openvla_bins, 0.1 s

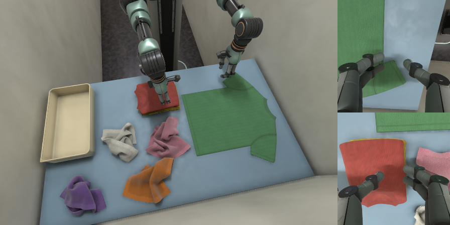R -20 -79 741, 14 36 92, 21 90 -39, 35, tips 0 -27 146, 12 25 146, -12 25 146. L 272 -209 796, -9 42 90, -21 -89 40, 34, tips 0 26 145, 12 -25 146, -12 -25 146. Base. Camera 760, 0 -40 -92

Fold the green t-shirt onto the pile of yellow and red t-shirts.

129 128 128 128 128 128 71 128 128 128 128 128 128 128 128 128 129 128 128 128 128 128 70 128 128 128 128 128 128 128 128 128 124 147 127
